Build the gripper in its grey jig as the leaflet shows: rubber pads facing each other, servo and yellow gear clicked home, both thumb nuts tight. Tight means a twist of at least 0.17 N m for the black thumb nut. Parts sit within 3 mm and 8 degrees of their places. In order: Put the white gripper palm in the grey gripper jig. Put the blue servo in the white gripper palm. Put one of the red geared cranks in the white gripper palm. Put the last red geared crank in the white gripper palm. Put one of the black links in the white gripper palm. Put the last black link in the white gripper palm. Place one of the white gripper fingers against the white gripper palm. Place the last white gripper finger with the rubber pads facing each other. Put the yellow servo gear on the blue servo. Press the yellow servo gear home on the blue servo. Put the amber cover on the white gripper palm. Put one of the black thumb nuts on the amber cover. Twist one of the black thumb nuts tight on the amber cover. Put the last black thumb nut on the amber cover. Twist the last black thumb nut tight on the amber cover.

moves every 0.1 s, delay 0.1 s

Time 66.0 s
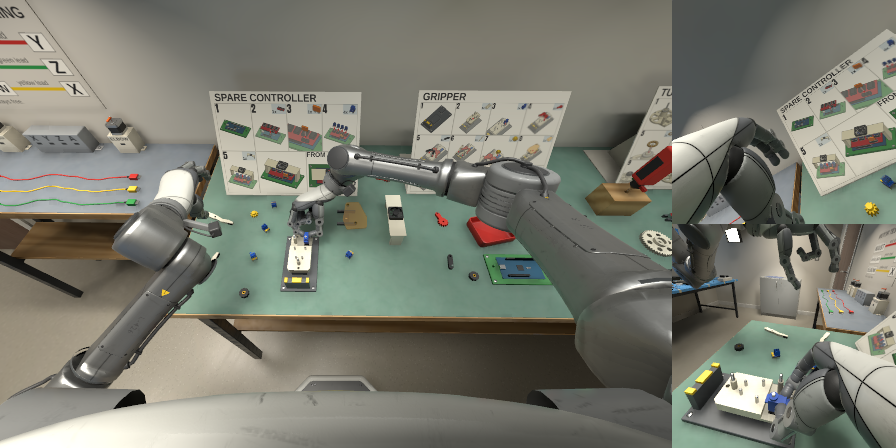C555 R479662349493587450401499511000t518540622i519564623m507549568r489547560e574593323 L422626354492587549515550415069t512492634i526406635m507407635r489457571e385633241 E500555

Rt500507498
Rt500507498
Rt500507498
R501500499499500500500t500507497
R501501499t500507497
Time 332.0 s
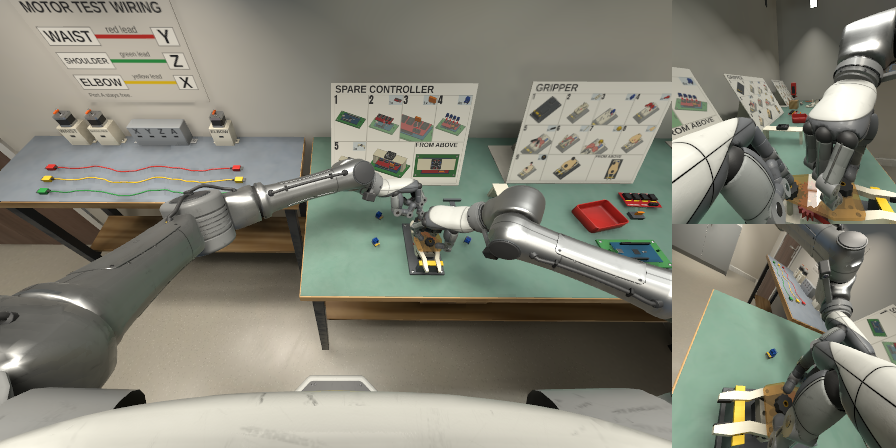C555 R559658341497600502409497541016t516528622i518574624m507547578r489544568e641588270 L554654359551577461417531453000t523452587i518446635m507453580r489457571e437604319 E500555

R499498501499457501500
R498498501499453501500
R498498500499449500500
R498498500498445500500
R498498501498445499500
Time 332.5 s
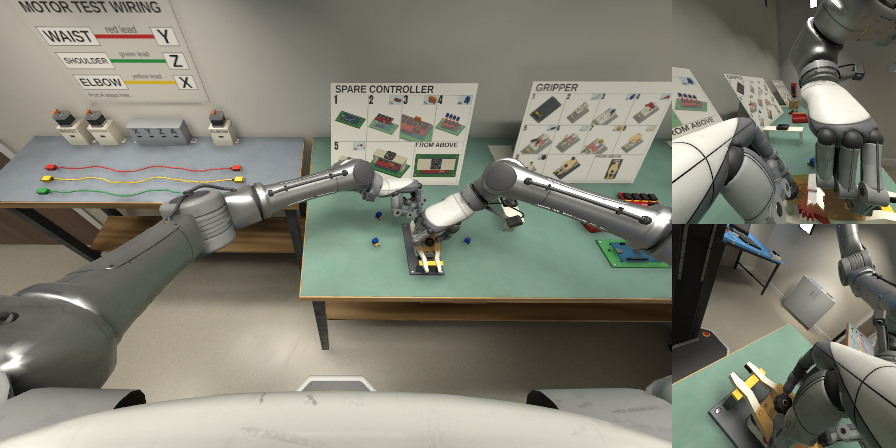C555 R559657340496600500405496468016t516528622i518574624m507547580r489544571e634585285 L554654359551577461417531453000t523452587i518446635m507453580r489457571e437604319 E500555

R498498501499453499500
R498499500499464499500
R499500499499480499500
R500499500499492499500
hold
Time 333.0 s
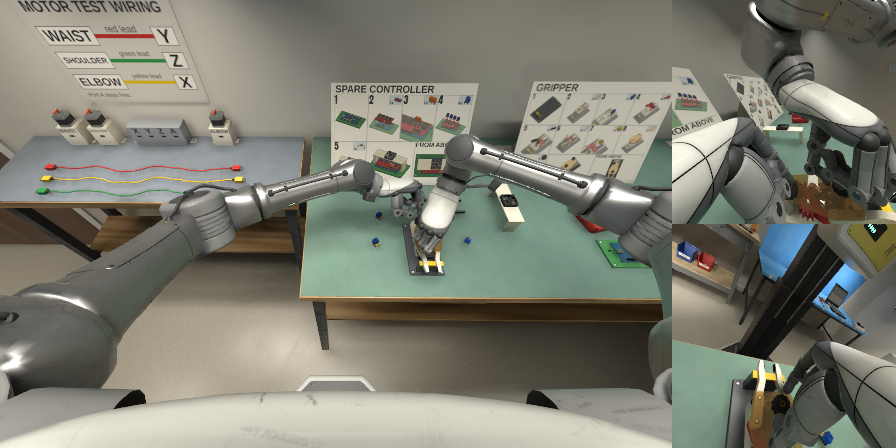C555 R558657340497600497450496413016t516528622i518574624m507547580r489544571e621587301 L555654358551577461417531453000t523452587i518446635m507453580r489457571e437604319 E500555

hold
hold
hold
Rt500503500i500496499
R500501500t501505500i500494499
R500501500500502500500
